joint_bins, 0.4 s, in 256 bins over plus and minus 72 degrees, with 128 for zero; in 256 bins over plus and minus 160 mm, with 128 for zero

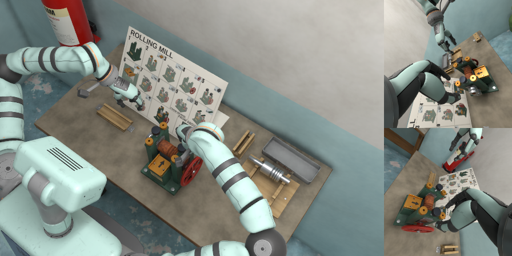R joints 111 72 -74 115 129 -67 24, 452 -83 268, -1 0 -100, 45 89 -1, 24, tips 13 14 104, 13 64 105, 5 37 62. L joints 102 73 -55 112 137 -84 27, 442 107 318, 0 0 -100, -41 91 0, 24, tips 12 -14 104, 13 -64 105, 5 -37 62. Torso joints 198. Base. Camera 16 -444 1335, 40 31 -86, 60 -80 -1

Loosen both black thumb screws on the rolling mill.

125 119 128 124 124 130 125 78 128 128 128 128 128 128 128 128 128 116 107 132 111 142 117 82 75 128 128 128 128 128 128 128 128 128 128 128 128 128
